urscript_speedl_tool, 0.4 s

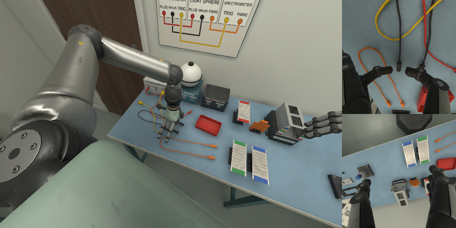R 459 306 151, 0 100 0, -84 0 55, 126, tips 0 -75 145, 23 74 147, 0 74 147, -23 74 147. L 13 587 379, 2 99 -11, 54 8 84, 24, tips 0 22 129, 23 -102 130, 0 -20 130, -23 -102 129. Base. Head 33 51. Camera 1476, 0 78 63, 100 0 0

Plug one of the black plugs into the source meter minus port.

speedl(in_tool([0.000, 0.000, 0.000, 0.00, 0.00, 0.00]), a=5) # right
rq_move(0) # right
set_thumb([0.000, 0.000, 0.000]) # right
set_index([0.000, 0.000, 0.000]) # right
set_middle([0.000, 0.000, 0.000]) # right
set_ring([0.000, 0.000, 0.000]) # right
speedl(in_tool([0.002, 0.000, 0.014, -0.01, 0.01, 0.00]), a=5) # left
rq_move(218) # left
set_thumb([0.000, -0.008, -0.003]) # left
set_index([0.000, 0.003, 0.001]) # left
set_middle([0.000, 0.014, -0.004]) # left
set_ring([0.000, 0.003, 0.002]) # left
set_base([0.000, 0.000, 0.000])
set_head([0.00, 0.00])
